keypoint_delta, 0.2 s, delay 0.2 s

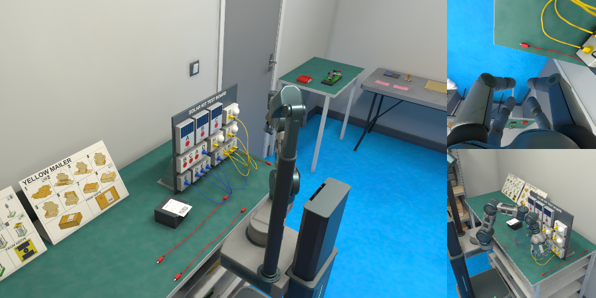R 324 981 1762, 14 90 41, -44 -31 84, 40, tips 0 -28 157, 28 0 158, 0 30 158, -30 0 158. Base. Camera 1214, 2 53 85, 100 -4 0

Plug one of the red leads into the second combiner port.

R504528520499507456528513478i500500500m500500500r500500500 B500500500
